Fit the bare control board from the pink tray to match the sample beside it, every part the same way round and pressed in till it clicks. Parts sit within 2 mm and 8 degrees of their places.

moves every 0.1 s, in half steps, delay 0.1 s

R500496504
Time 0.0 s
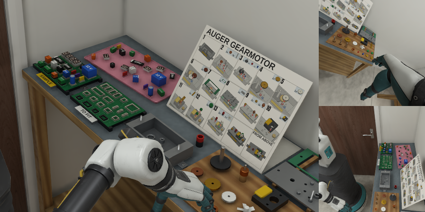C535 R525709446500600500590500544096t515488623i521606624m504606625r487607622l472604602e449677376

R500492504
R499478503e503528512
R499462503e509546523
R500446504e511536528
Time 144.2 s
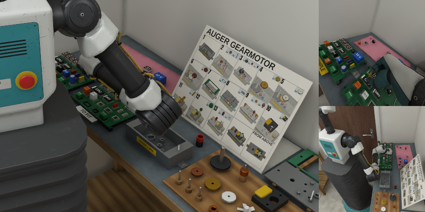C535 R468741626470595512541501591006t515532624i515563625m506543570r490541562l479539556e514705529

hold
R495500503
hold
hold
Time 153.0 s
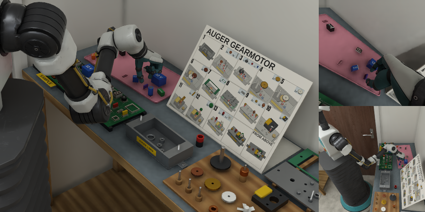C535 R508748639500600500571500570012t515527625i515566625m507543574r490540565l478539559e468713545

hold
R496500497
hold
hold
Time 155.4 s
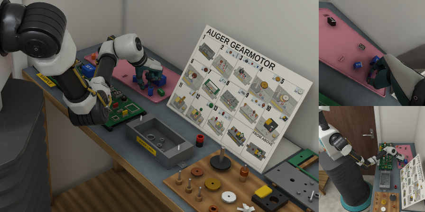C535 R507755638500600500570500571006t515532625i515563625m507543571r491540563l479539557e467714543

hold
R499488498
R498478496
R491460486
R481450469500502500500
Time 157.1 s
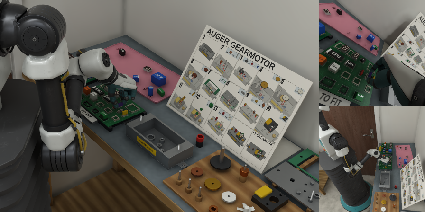C535 R487749598499600501577500564006t515532625i515563625m507543570r491540562l479539556e454723506

hold
R498498501
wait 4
R499498503
hold
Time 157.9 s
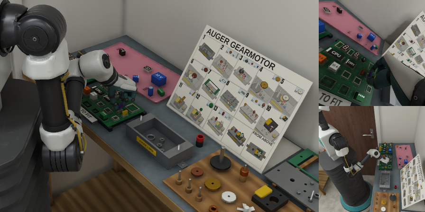C535 R487749598499600501577500564006t515532625i515563625m507543570r491540562l479539556e454723506

hold
hold
R498500501501500502500
R498504501
R498508501
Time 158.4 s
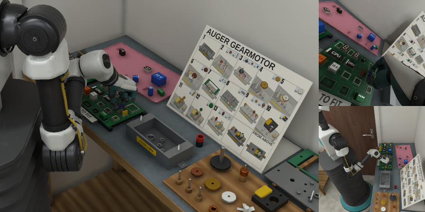C535 R487749598499600501577500564006t515532625i515563625m507543570r491540562l479539556e455723505

R496508500500502500500
R496508500
R498506501
Rt501503499r499501499
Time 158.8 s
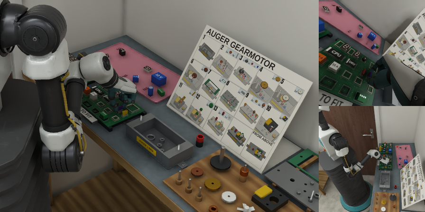C535 R487751598498600502577500563006t515532625i515563625m507543570r491540562l479539556e454723505

R498500501
hold
hold
hold
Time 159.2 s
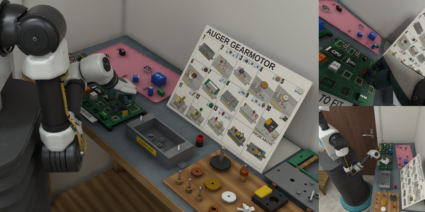C535 R487752598498600502577500563006t515532624i515563625m507543570r490541562l479539556e454723505

R498488501
R498480501
R498480501
hold
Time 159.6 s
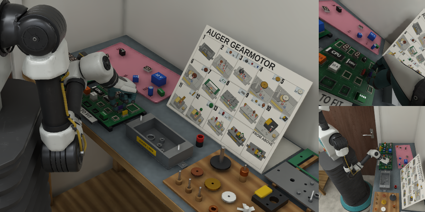C535 R487750598498600502577500563006t515532624i515563625m507543570r490541562l479539556e454723506

hold
hold
R497498499505496491500
R496498500509492482500
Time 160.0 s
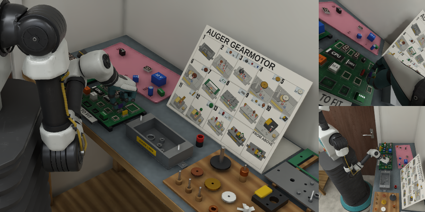C535 R487749598499600502577500564006t515532624i515563625m507543570r490541562l479539556e454723505

R492500497512490479500
R494502496512490479500
R496502495512492479500
R496504497513492481500
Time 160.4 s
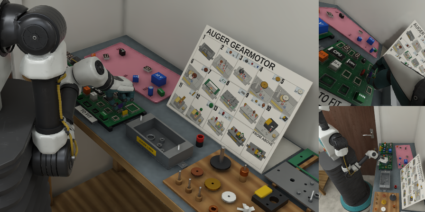C535 R487749598513599510572484568006t515532624i515563625m507543570r490541562l479539556e447722499

R496506500507494488500
R496508502
R499508503
R500506500
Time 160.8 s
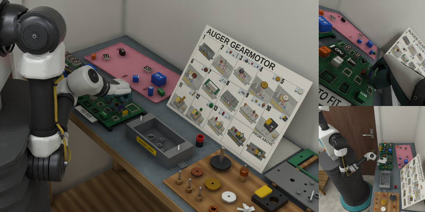C535 R487751598519597515568476569006t515532624i515563625m507543570r490541562l479539556e445722496

R498502501502500499500
R498500501
hold
hold
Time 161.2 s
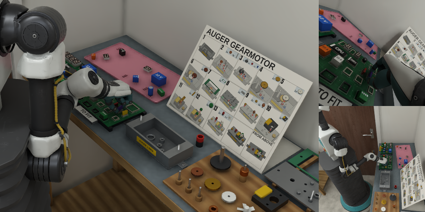C535 R487752598520597516568475569006t515532624i515563625m507543570r490541562l479539556e446722495

hold
Rt500502499
R499496503t500501500i500499500
R499494503t500499500i500501500
R499492503t500497500i500503500
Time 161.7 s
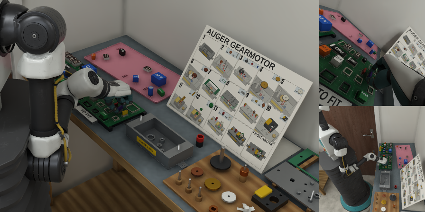C535 R487752598520597516568475569007t515531624i515563626m507543570r490541562l479539556e446722495

R498488501t500496500i500504500
R498480501t500497500
R496472500498500501500t500498500i500501500m500500502r500500502l500500502
R495468498495500504500
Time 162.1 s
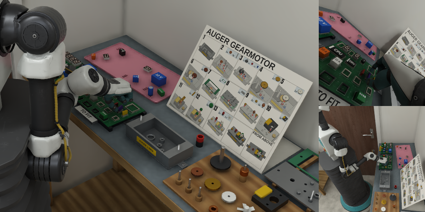C535 R487748598519597516568475569012t515528624i515567626m507543570r490541562l479539556e446722496

R492476493487500515500t500499500m500500502r500500502
R490488489479500526500m500500502r500500502l500500502
R490500489478500528500m499500502
R491508491483500521500r500500502l501500501
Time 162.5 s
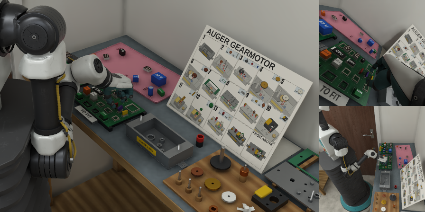C535 R485746595505600504570493571013t515527624i515567625m507543573r490541565l478539559e451723500

R493510494490500511500
R495510498
R497512499498500501500
R498518496498500501500i499501500
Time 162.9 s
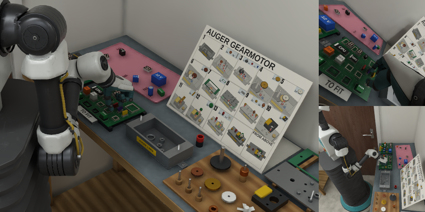C535 R484748594500600500570500571012t515527624i516564625m506543574r490541566l479539559e453722501

R498524496496500502500
R498528496494500501500i499506501
R498530496i498510503
R499528498495500503500i498515504
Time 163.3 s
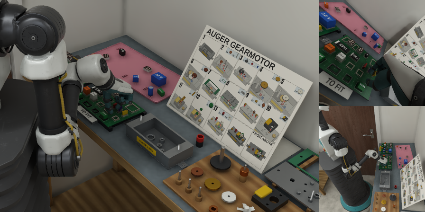C535 R484751593500600498570501571008t515527624i516557623m506543574r490541566l479539559e453722500

R500518500i498515503
Ri498518504
Rt500499500i497520504
Ri497522504
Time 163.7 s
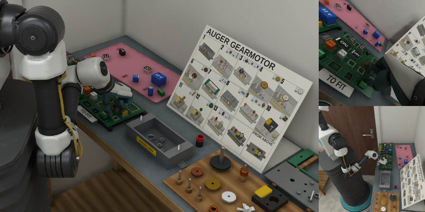C535 R483752592499600498570502571007t515528624i516557624m506543574r490541566l479539559e453722500

Rt499497500i497524503
R503506507t499497501i497525503
R505488511502500499500t499496501i497527503
R505468515505500497500i497529502
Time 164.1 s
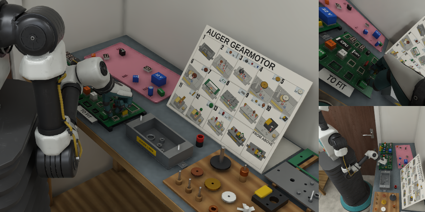C535 R483751592499600498570502571009t515527624i516559624m506543574r490541566l479539559e453722500

R508462516506504499500i497529501
R507464510508510503500t500501500i500493499
R508464507514516507500t500502500i501483500
R508464507518522509500i502482500
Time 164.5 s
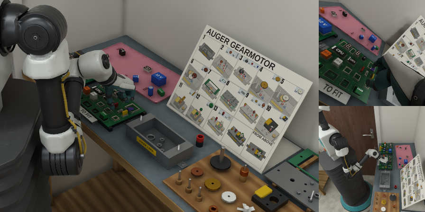C535 R486745596498600505574498567018t515526625i514576626m506543574r490541566l479539559e456722501

R510478506516522510500i501490499
R508498507512516507500
R504516505506508504500
R499520503
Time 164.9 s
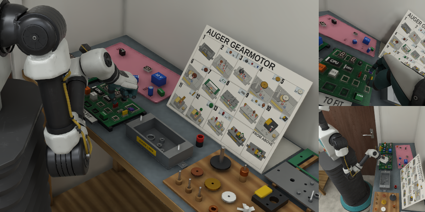C535 R487744597493599514582497558013t515527625i515566625m506543574r490541566l479539559e459722500

R499514503
R496504502
R498498501
hold
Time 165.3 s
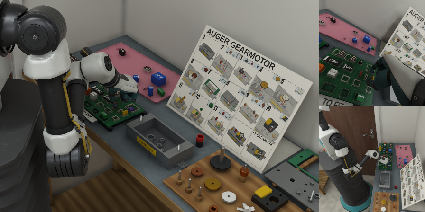C535 R487746597493599514582497557012t515527625i515566625m506543574r490541566l479539559e458722500

hold
R493500503493496494500
R488502508485490487500
R485510510482488484500
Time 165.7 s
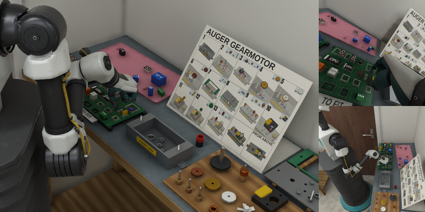C535 R487746597497599510580497560012t515527625i515566625m506543574r490541566l479539559e455722502

R486518509482488484500
R491520504489492490500
R496516502t500506500i500495500
R499510498
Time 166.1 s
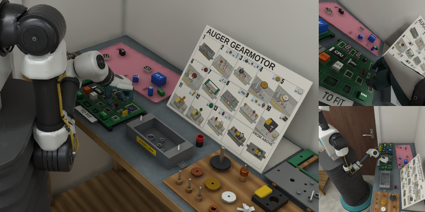C535 R485750598504600501576496565011t515528625i515566625m506543574r490541566l479539559e449723506

R500504500t500506500i500495500
R498500501t500506500i500495500
Rt500506500i500495500
R496498502t500506500i500495500
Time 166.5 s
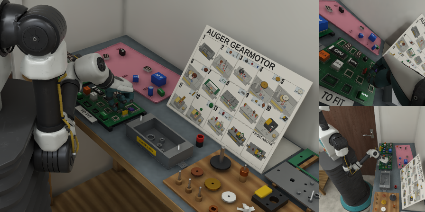C535 R485751598504600501576496565000t515536625i516559626m506543574r490541566l479539559e449723505

Rt500506500i501494500
Rt500505500i501495500
Rt500503499i500495499
Rt501505498i501496498m500500499r500500499l500500499
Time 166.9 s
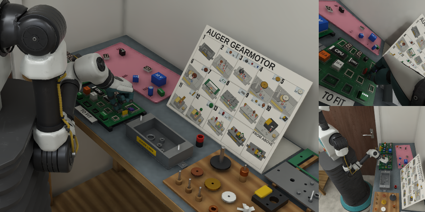C535 R485751598504600501576496565000t515541625i516554626m506543574r490541566l479539559e449723505

Rm501500498r500500498l500500498
Rm501500497r500500497l500500498
R498492501i500496499l500500498
R498480501t500504499m500500498r500500498
